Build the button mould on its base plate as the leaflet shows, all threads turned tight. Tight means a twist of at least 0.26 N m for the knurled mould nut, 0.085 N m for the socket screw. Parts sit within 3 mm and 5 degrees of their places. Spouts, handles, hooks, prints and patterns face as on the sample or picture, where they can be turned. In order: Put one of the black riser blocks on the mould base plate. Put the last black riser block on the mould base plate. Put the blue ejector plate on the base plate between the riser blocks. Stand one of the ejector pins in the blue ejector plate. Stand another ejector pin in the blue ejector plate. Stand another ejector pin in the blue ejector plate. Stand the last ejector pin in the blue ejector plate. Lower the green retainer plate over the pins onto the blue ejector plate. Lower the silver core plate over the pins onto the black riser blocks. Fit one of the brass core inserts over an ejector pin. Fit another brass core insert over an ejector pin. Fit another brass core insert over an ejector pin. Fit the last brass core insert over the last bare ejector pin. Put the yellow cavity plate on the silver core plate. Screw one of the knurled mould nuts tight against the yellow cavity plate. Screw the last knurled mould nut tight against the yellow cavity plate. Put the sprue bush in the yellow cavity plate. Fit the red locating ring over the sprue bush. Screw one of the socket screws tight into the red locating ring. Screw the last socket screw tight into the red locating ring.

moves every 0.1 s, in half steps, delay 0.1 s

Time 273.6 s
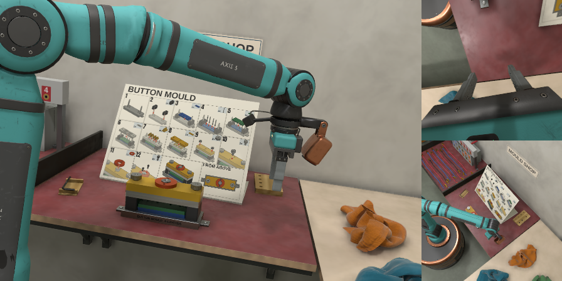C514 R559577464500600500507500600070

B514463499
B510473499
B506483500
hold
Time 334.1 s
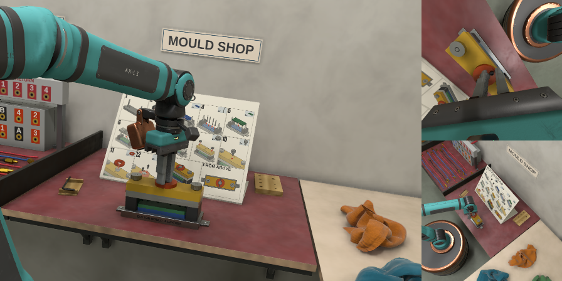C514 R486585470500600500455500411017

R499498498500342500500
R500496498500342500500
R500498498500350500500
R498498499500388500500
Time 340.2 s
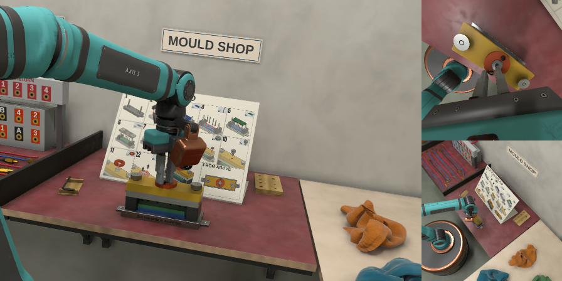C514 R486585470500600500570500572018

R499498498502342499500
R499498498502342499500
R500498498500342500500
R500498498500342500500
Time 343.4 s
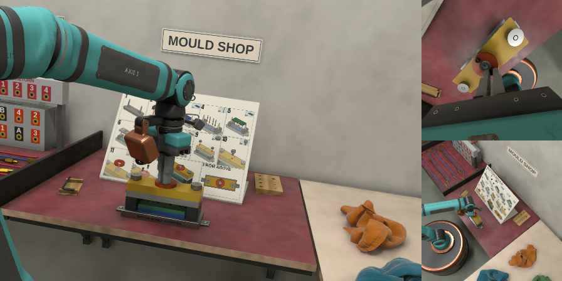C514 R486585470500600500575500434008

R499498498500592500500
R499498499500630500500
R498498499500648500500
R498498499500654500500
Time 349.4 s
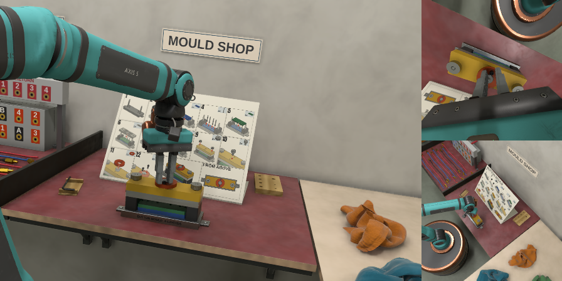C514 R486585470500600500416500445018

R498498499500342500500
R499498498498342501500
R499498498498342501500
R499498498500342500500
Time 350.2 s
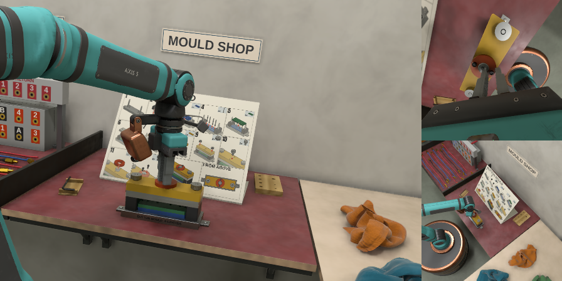C514 R486585470500600500562500421018

hold
hold
hold
hold
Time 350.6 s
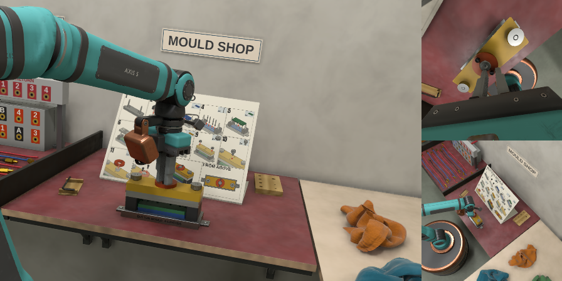C514 R486585470500600500576500435018

R499498498500500500483
hold
hold
hold
R499498498500508500500
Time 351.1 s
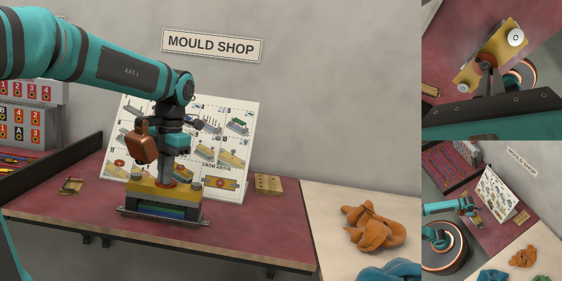C514 R486585470500600500576500435008

R499498498500546500500
R499498498500592500500
R499498499500630500500
R498498499500648500500
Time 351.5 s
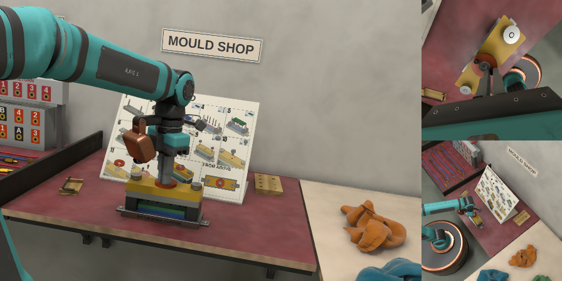C514 R486585470500600500563500423008

R498498499500654500500
R499498497500656500500
R500498498500658500500
R500498498500658500500
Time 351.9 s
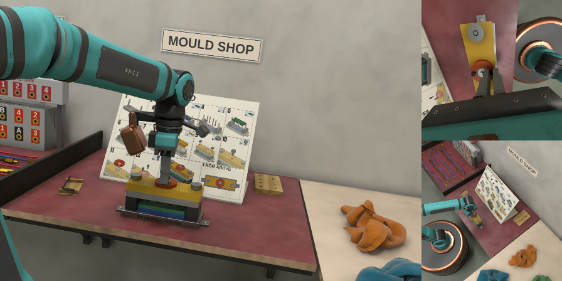C514 R486585470500600500479500402008

R499498498500658500500
R499498498500658500500
R499498499500658500500
R498498499500658500500
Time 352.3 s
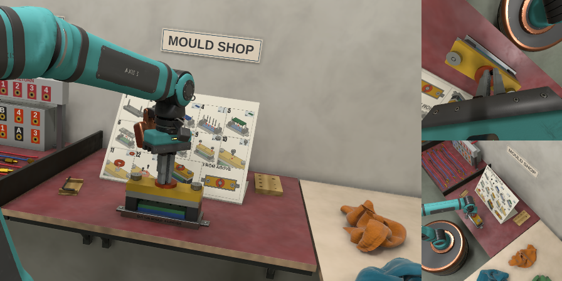C514 R486585470500600500419500441008

R499498497500658500500
R498498498500658500500
R500498498500658500500
R500498498500658500500
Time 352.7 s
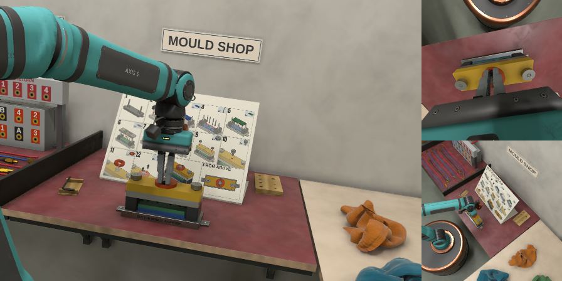C514 R486585470500600500402500521008

R499498498500658500500
R499498498500658500500
R499498499500658500500
R499496497500656500500
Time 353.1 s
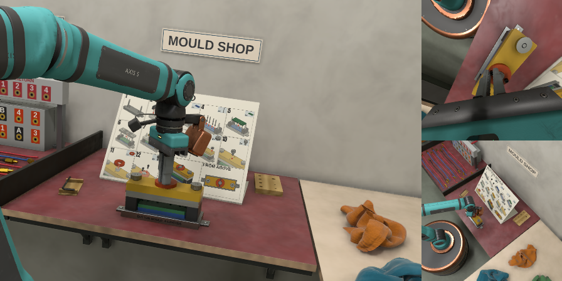C514 R486585470500600500450500586008

R499496497500656500500
R498496498500658500500
R498496498500658500500
R499496498500658500500
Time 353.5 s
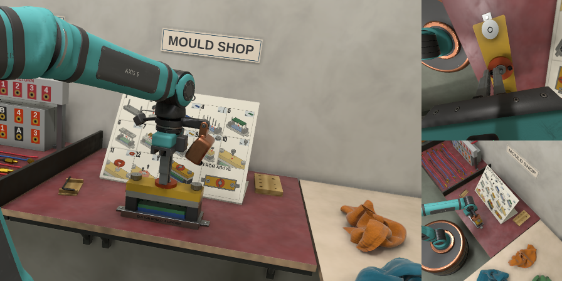C514 R486586470500600500530500595008

R499496498500658500500
R499496498500658500500
R498496499500658500500
R498496499500650500500
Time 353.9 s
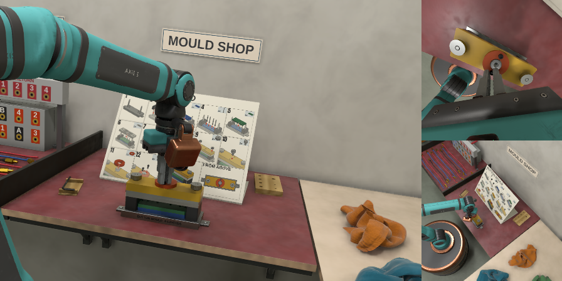C514 R486586470500600500591500542008

R498496498500612500500
hold
hold
hold
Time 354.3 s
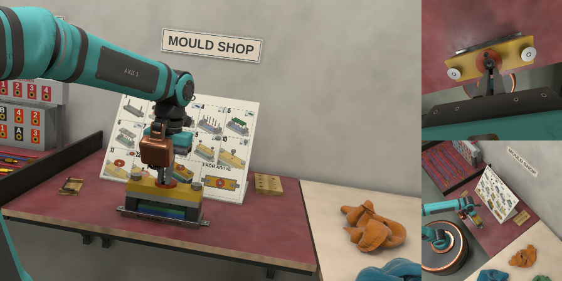C514 R486586470500600500597500477008

hold
hold
R500496500500500500510
R500496500500500500509
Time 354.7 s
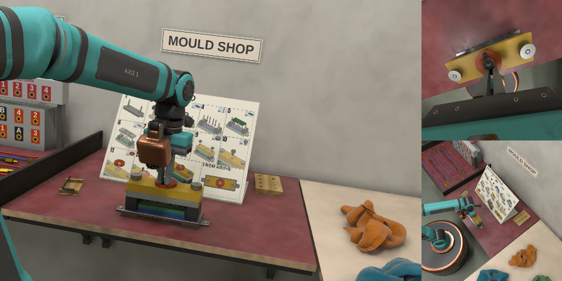C514 R486586470500600500596500474008

hold
hold
R499498498500494500500
R498498499500456500500
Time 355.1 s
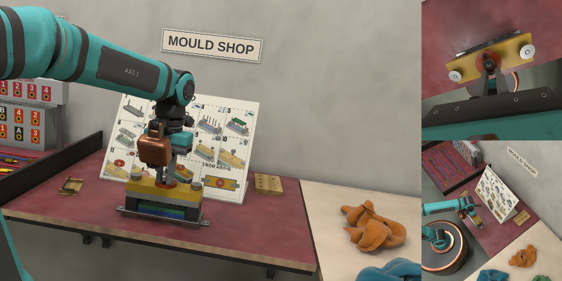C514 R486585470500600500597500474017

R498498499500414500500
R498498498500378500500
R500498498500360500500
R500498498500354500500
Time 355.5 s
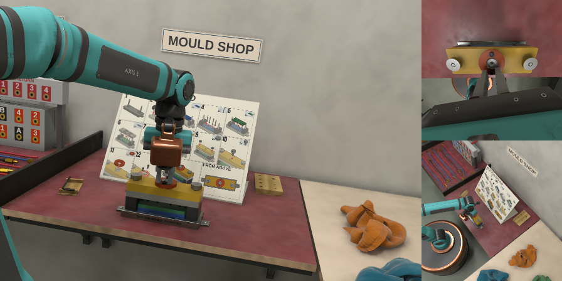C514 R486585470500600500599500516017

R501498498500352500500
R499498497500350500500
R498498499501350498500
R499498499501350499500
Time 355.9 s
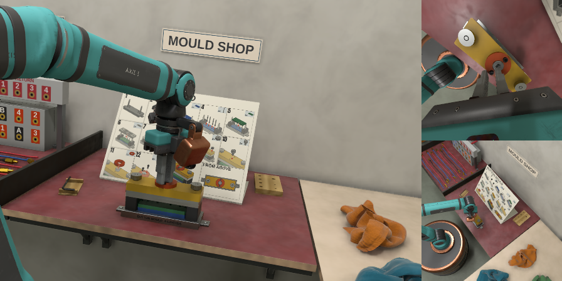C514 R486585470500600500559501581017

R499498498502350499500
R499498498500352500500
R500498498500352500500
R498498498500352500500
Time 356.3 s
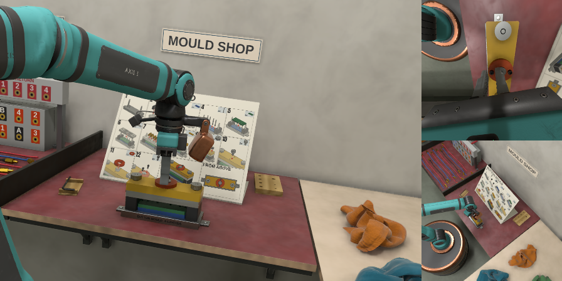C514 R486585470500600500484500599017

R499498498500350500500
R499498497500350500500
R500498497500350500500
R499498498501350502500
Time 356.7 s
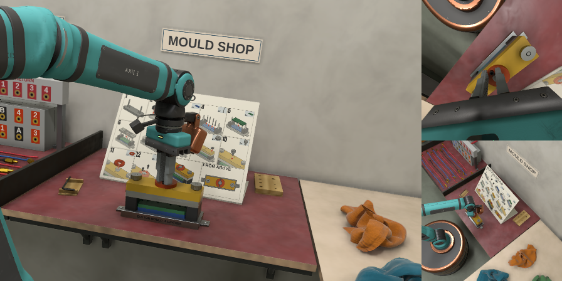C514 R486585470500600500418500558017

R499498498501358502500
R499498498501394502500
R500498498500438500500
hold
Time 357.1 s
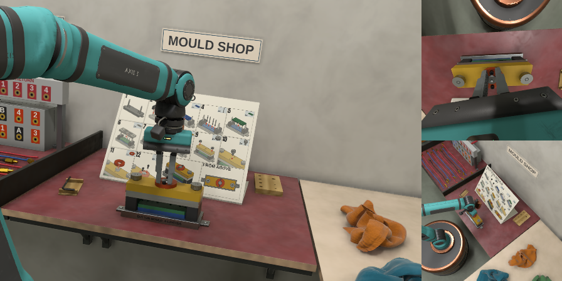C514 R486585470500600500400500492017

hold
hold
hold
R500498500500500500483
hold
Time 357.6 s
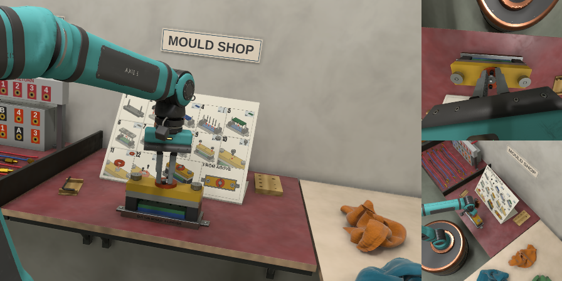C514 R486585470500600500401500485017

hold
hold
R498498498500508500500
R498498498500542500500
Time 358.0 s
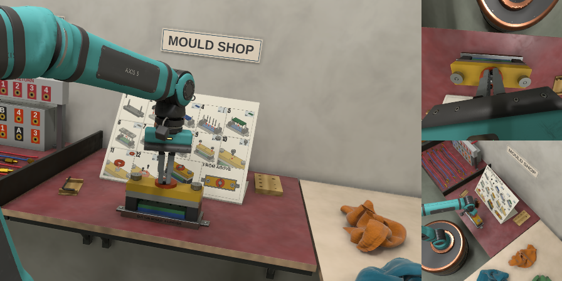C514 R486585470500600500401500485008

R498498498500584500500
R500498498500618500500
R500498498500634500500
R500498498500640500500
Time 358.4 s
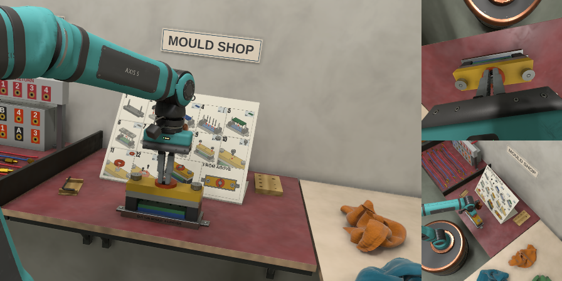C514 R486585470500600500402500518008

R499498498500644500500
R499498498500644500500
R499498499500644500500
R498498499498644499500
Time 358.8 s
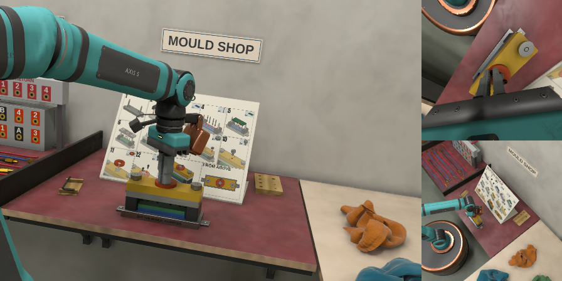C514 R486585470499600500448500586008

R499498497498642499500
R501498498500626500500
R500498498500608498500
R500498498500594498500
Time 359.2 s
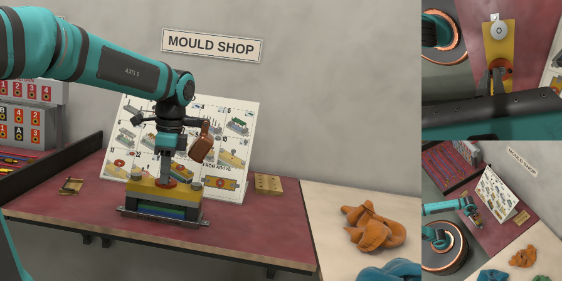C514 R486585470500600500510500599008

R500498498500588500500
R499498498500584500500
R499498498500584500500
R499498498500584500500
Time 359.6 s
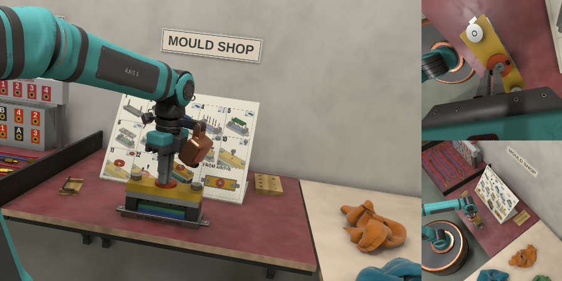C514 R486585470500600500559500581008

R499498498500580500500
R499498499500560500500
R498498499500536500500
hold
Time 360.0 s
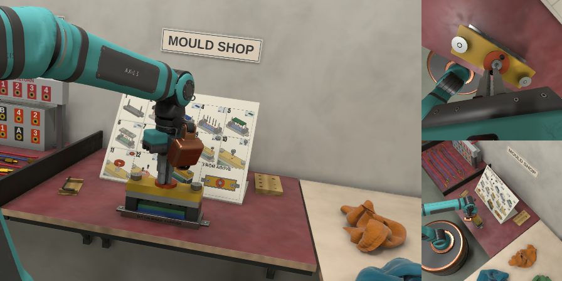C514 R486585470500600500585500553008

hold
hold
hold
R499498497500502500540
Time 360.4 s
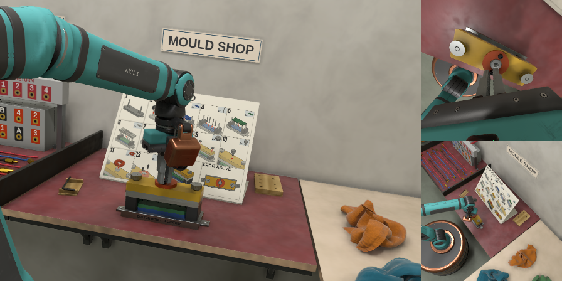C514 R486585470500600500587500549008

R499498497500502500540
R499498497500502500540
R500498500500500500540
R500498500500500500540
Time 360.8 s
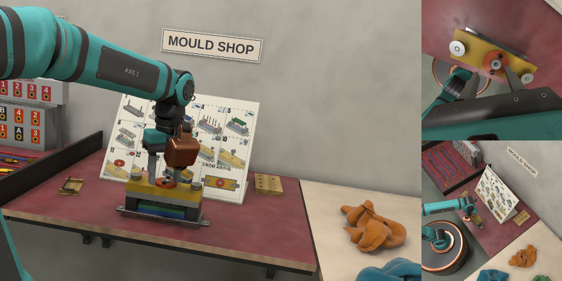C514 R486585470500600500587500549063

R500498500500500500526
R499498497
hold
R499494497
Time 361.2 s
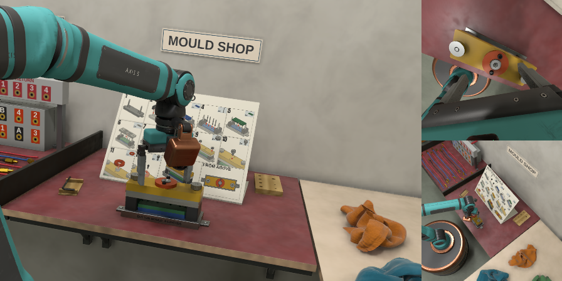C514 R486585470500600500587500549110

R499478497
R498456495
R499424486
R500400475
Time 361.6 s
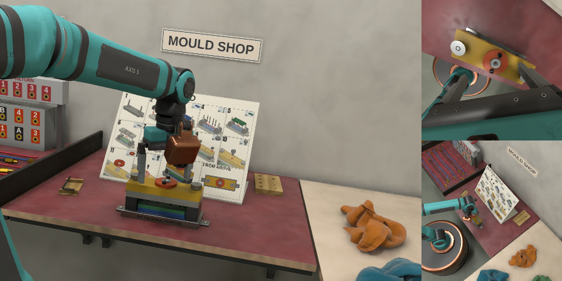C514 R486583470500600500587500548110

R501392466
R502404463
R501434466
R501464473
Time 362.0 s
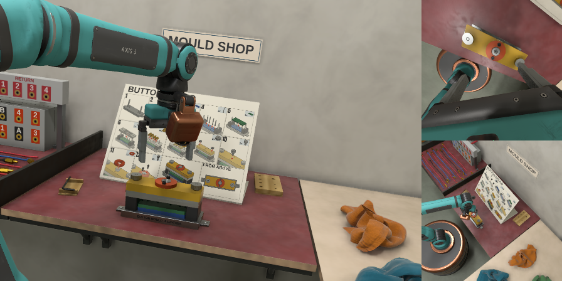C514 R486567465500600500587500548110

hold
R500496491
hold
hold
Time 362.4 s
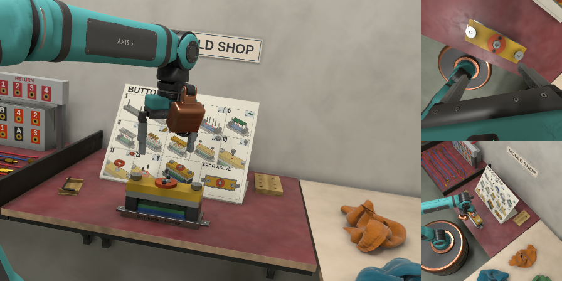C514 R486564463500600500587500548110

R499498497
hold
hold
hold
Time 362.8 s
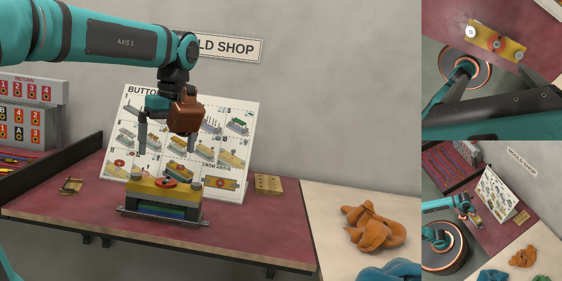C514 R487564463500600500587500548110

hold
hold
hold
hold
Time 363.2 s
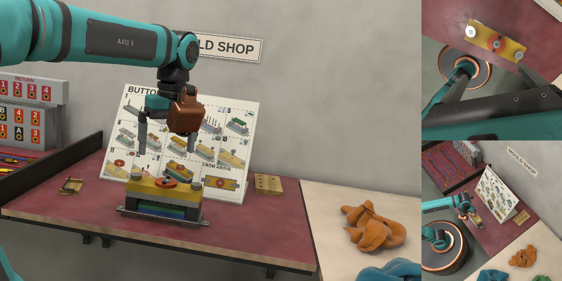C514 R487564462500600500587500548110

done
